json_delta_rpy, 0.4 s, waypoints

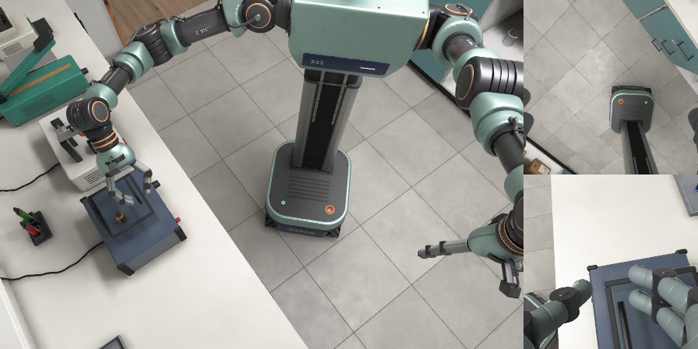R 553 -484 276, 46 40 -80, 62 -79 -4, 30, tips 0 -24 145, 12 23 147, -12 23 147. L 659 237 504, -1 0 -100, 0 -100 0, 126, tips 0 75 145, 12 -74 147, -12 -74 147. Camera 885 -102 1213, -42 -7 -90, -16 99 0

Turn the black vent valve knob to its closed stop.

{"right": {"position": {"x": 22.9, "y": 76.6, "z": -15.7}, "rotation": {"roll": 13.8, "pitch": -12.5, "yaw": -10.9}, "grip": 0.24, "thumb": {"thumb_x": 0.0, "thumb_y": -0.2, "thumb_z": 0.0}, "index": {"index_x": 0.0, "index_y": 0.5, "index_z": -0.1}, "middle": {"middle_x": 0.0, "middle_y": 0.6, "middle_z": -0.1}}, "left": {"position": {"x": 0.0, "y": -0.3, "z": 0.1}}}
